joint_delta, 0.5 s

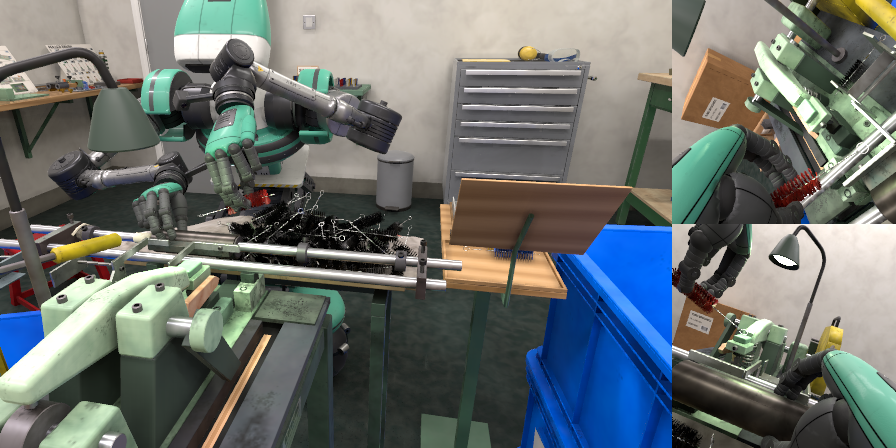R joints 80 37 -70 120 -9 -65 92, 638 14 765, 60 37 -71, 78 -8 63, 42, tips 15 20 124, 24 73 125, 7 79 125, -10 41 61, -21 40 55. L joints 112 33 -64 90 48 -98 32, 694 168 865, 2 31 -95, -99 10 1, 19, tips 16 -29 124, 24 -63 126, 6 -64 125, -10 -43 56, -22 -42 50. Torso joints 45. Base. Camera 1318 376 1092, -92 -10 -39, -10 99 -1

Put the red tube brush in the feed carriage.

R500500501496507501499485t501506499i499498499m500498500r500500500l500500500 L541253440153416605437485t501489497i499506498m500504498r500500500l501500500 B500500500
